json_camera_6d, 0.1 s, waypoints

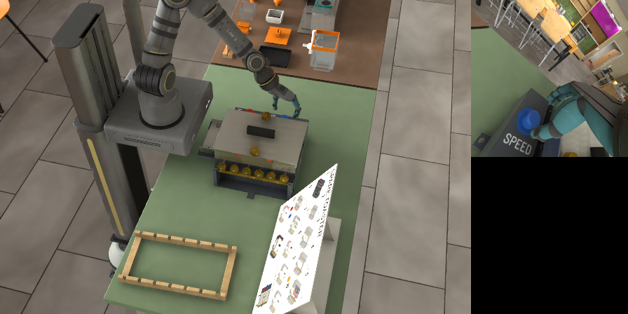R 164 -154 1829, 4 64 77, 91 30 -29, 57, tips 13 5 105, 18 74 106, 3 75 106. Base. Camera 1458, -3 -64 -77
{"arm": {"position": [0.164, -0.154, 1.829], "rotation": [0.412, -0.711, 0.570, 0.911, 0.297, -0.288], "gripper": 0.057, "thumb": [0.013, 0.005, 0.105], "index": [0.018, 0.074, 0.106], "middle": [0.003, 0.075, 0.106]}, "base": [0.000, 0.000, 0.000]}

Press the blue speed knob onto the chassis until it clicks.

{"arm": {"position": [0.150, -0.200, 1.792], "rotation": [0.415, -0.703, 0.577, 0.909, 0.300, -0.288], "gripper": 0.064, "thumb": [0.013, 0.001, 0.105], "index": [0.018, 0.077, 0.106], "middle": [0.003, 0.078, 0.105]}, "base": [0.000, 0.000, 0.000]}
